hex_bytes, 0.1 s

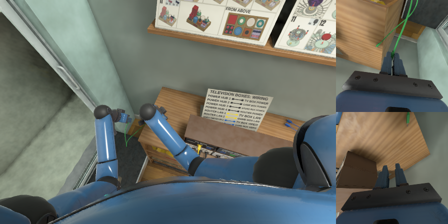R -27 690 396, 26 88 40, -62 -17 77, 21. L -244 739 398, 25 91 32, -95 17 28, 10. Base. Camera 873, 0 85 53, 100 0 0

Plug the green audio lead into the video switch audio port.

8A48E48AC80D8277EBC717CC86F81A8657E9757FFF800800800
